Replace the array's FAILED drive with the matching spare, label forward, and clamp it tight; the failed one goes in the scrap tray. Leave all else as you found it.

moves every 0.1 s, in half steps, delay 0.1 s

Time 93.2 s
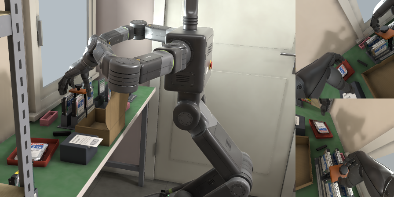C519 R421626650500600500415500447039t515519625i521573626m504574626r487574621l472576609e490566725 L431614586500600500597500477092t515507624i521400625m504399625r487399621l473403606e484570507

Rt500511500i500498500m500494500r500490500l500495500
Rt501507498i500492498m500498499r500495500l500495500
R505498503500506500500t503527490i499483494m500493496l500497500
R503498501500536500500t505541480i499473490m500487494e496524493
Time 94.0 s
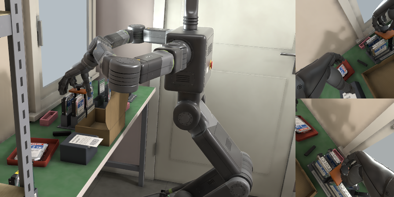C519 R422626649500600499400500493023t509531623i521566625m505571626r487563621l472565609e488571721 L431614586500600500597500477092t515507624i521400625m504399625r487399621l473403606e484570507

R495496510502622499500t516536482m500481493r501494498
R498496513502598499500t520535484i498482493
R503496514502554499500t522533485i498484494m499482493
R507494515502522499500t525533485i498488495
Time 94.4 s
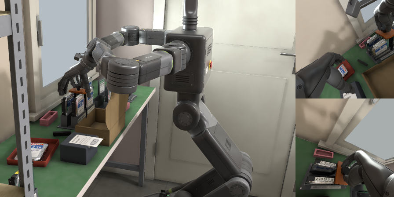C519 R420626648500600499419500559021t501530622i523560624m506572626r487562621l472565609e481571704 L431614586500600500597500477092t515507624i521400625m504399625r487399621l473403606e484570507

R507494515t526532486r500497499
Rt527530487m500482494
R504494513502510499500t527529488r500498499
R503494514501534497500r500499500
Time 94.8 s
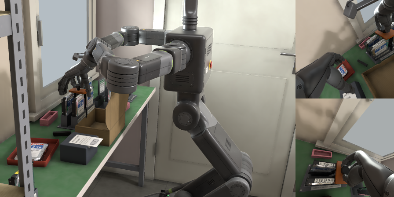C519 R420626648499600499421500561021t510531623i524561624m504573626r487561621l472565609e481571703 L431614586500600500597500477092t515507624i521400625m504399625r487399621l473403606e484570507

R505496515501554497500t500529487i496483494m500482495r501497499l500496500
R513494513501544497500t491511496l500495500
Rt492508498m500485496l500495500
Rt493507498i499489496r501497499l500497500
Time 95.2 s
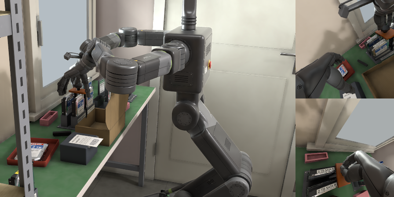C519 R418626648499600499439500579000t525550617i521556624m504569626r487562621l472561609e479572696 L431615586500600500597500477092t515507624i521400625m504399625r487399621l473403606e484570507

Rt493503500i499491497m500486496r501498499l500497500
Rt492497502i499494498m500487497r501498500
R516496511t492494503i498496499m500490497r500501500l500501501
R512496511t490481506i499508501m500500498r500508501l498512502
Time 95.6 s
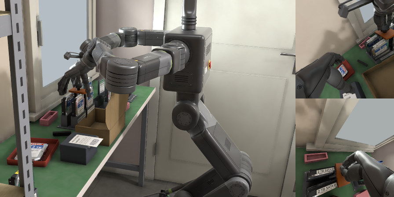C519 R418626648498600499439500579000t525549618i522556625m504569627r487562622l472557609e479572696 L431614586500600500597500477092t515507624i521400625m504399625r487399621l473403606e484570507

R511496507t490466506i500521501m500512498r500517500l500523501
R511494501t488463505i500522500m500513499l500520500
R509488497t486461504i499519500m500514500r500513500l500514499
R504476499t487471499r500508500l501509498
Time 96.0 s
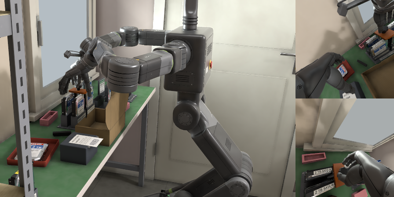C519 R420624650499600500440500580045t519519624i522578626m504579625r487578622l471580611e479571696 L432614587500600500597500477092t515507624i521400625m504399625r487399621l473403606e484570507

R506456504t497493500
R518442517t501503500
R539442535t503507501e509456545
R561456555e519438569
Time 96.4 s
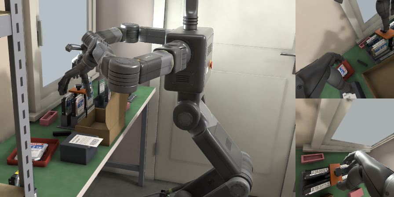C519 R422615651500600500440500580063t514506624i521584626m504584625r487585622l472587609e480567697 L431614586500600500597500477092t515507624i521400625m504399625r487399621l473403606e484570507

R576470569e531420580 Le502496499
R582476574t500501500e540426581 Le504494499
R583476571e544434574
R583480569e550432567
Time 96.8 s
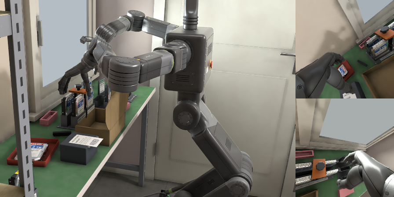C519 R437609664499600500440500580060t515509625i521584626m504584625r487585622l472587609e485553713 L431614586500600500597500477092t515507624i521400625m504399625r487399621l473403606e484570507

R576478567e555434562
R570478563e554452560
R560482553
R545486540
